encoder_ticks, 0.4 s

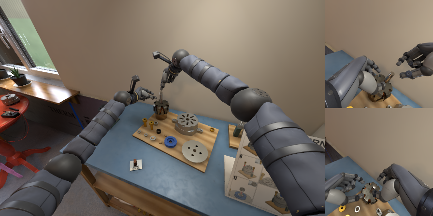R joints 92 12 -79 43 74 -59 46, 785 -75 246, 4 34 -94, 99 -12 0, 18, tips 15 24 124, 15 70 126, 6 43 74, -10 41 66, -21 39 59. L joints 59 9 -42 62 40 -40 73, 776 -22 192, 26 -82 -50, -95 -31 0, 18, tips 15 -23 124, 16 -70 125, 6 -43 74, -10 -40 66, -22 -39 60. Torso joints 717. Base. Camera 138 -10 582, 79 -8 -60, -10 -99 0
3100,2189,1151,2534,2885,1371,2567,18,15,24,124,15,70,126,6,43,74,-10,41,66,-21,39,59,2725,2154,1567,2758,2505,1592,2874,18,15,-23,124,16,-70,125,6,-43,74,-10,-40,66,-22,-39,60,717,0,0,2048

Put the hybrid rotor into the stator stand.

3097,2194,1152,2534,2884,1375,2561,19,15,24,124,15,70,126,6,43,74,-10,41,66,-21,39,60,2724,2147,1566,2757,2493,1592,2882,18,15,-23,124,16,-70,125,6,-43,74,-10,-40,66,-22,-39,60,717,0,0,2048
